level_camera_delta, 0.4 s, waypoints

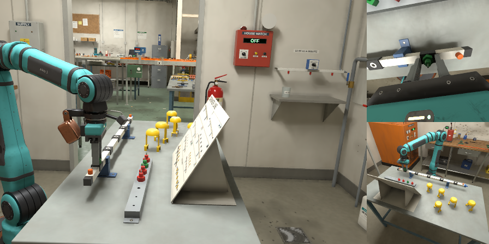R -259 355 911, 0 100 0, 10 0 -99, 36. Camera 446, 1 24 97, 100 -4 0

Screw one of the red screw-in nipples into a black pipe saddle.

R500491500500501500500
